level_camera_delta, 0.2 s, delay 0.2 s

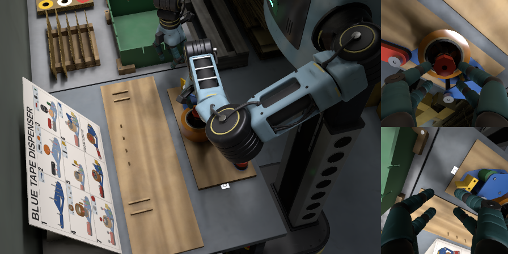R -65 932 986, 0 100 0, 71 0 -71, 32, tips 19 -24 131, 19 24 131, -19 23 131, -19 -23 131. L 27 961 814, 6 100 6, -74 0 67, 42, tips 19 30 131, 19 -29 131, -19 -29 131, -19 29 131. Base. Camera 1063, -1 79 61, 100 1 0

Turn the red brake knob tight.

R500500500500500500499t500500500i500500500m500500500r500500500 L482500504501381500501t500500500i500500500m500500500r500500500 B500500500
